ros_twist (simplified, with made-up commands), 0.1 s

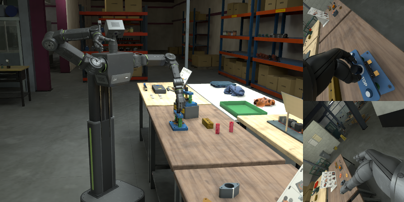R 381 -365 642, 96 14 -23, 6 -95 -30, 81, tips 13 -10 103, 18 89 104, 3 90 105, -11 90 102, -24 88 86. L 440 281 140, -16 12 -98, -78 60 20, 32, tips 13 -17 105, 20 -61 106, 6 -61 105, -8 -34 55, -18 -33 50. Base. Camera 1628 -1533 714, -61 76 -23, 78 62 0

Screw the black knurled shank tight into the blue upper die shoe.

right_twist: {linear: {x: 0.000, y: 0.000, z: 0.000}, angular: {x: 0.00, y: 0.00, z: 0.00}}
right_gripper: {position: 0.081}
right_thumb: {thumb_x: 0.000, thumb_y: 0.000, thumb_z: 0.000}
right_index: {index_x: 0.000, index_y: 0.000, index_z: 0.000}
right_middle: {middle_x: 0.000, middle_y: 0.000, middle_z: 0.000}
right_ring: {ring_x: 0.000, ring_y: 0.000, ring_z: 0.000}
right_little: {little_x: 0.000, little_y: 0.000, little_z: 0.000}
left_twist: {linear: {x: 0.000, y: 0.000, z: 0.000}, angular: {x: -0.02, y: 0.00, z: 0.02}}
left_gripper: {position: 0.032}
left_thumb: {thumb_x: 0.000, thumb_y: 0.000, thumb_z: 0.000}
left_index: {index_x: 0.000, index_y: 0.000, index_z: 0.000}
left_middle: {middle_x: 0.000, middle_y: 0.000, middle_z: 0.000}
left_ring: {ring_x: 0.000, ring_y: 0.000, ring_z: 0.000}
left_little: {little_x: 0.000, little_y: 0.000, little_z: 0.000}
cmd_vel: {linear: {x: 0.000, y: 0.000}, angular: {z: 0.00}}
